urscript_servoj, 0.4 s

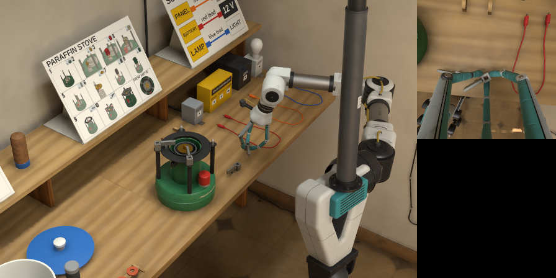R joints 97 60 -90 99 -98 74 -41, 617 -257 60, 29 7 -95, -14 -98 -11, 18, tips 0 -17 199, 12 7 199, -13 8 199. Torso joints 262. Base. Camera -728 1181 1534, 59 -55 -59, -67 -74 2
servoj([1.6904, 1.0506, -1.5749, 1.7293, -1.7119, 1.3002, -0.7174])
rq_move(229)
set_thumb([0.000, -0.017, 0.199])
set_index([0.012, 0.007, 0.199])
set_middle([-0.013, 0.008, 0.199])
set_torso([0.262])
set_base([0.000, 0.000, 0.0000])

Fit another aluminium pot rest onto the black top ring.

servoj([1.8038, 0.8394, -1.5525, 1.6221, -1.6471, 1.4457, -0.6661])
rq_move(250)
set_thumb([0.000, -0.010, 0.197])
set_index([0.006, 0.003, 0.197])
set_middle([-0.005, 0.001, 0.196])
set_torso([0.260])
set_base([0.000, 0.000, -0.0004])
